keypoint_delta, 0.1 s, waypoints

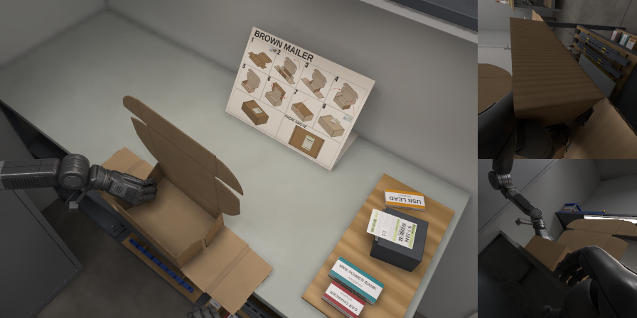R -95 1003 265, -35 56 75, -31 -83 47, 44, tips 15 17 124, 21 76 125, 4 77 125, -12 77 122, -28 79 109. L -253 959 620, 45 69 57, -77 -2 63, 0, tips 16 -39 123, 21 -51 125, 4 -50 124, -12 -47 121, -28 -49 109. Base. Camera 1832, 1 79 61, 100 -1 0

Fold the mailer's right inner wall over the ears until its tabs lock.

R536554508470493493469481489t500500500i500500500m500500500r500500500l500500500 L500514501497499504504499498t504467483i498520490m501504497r501504498l500499500 B500500500
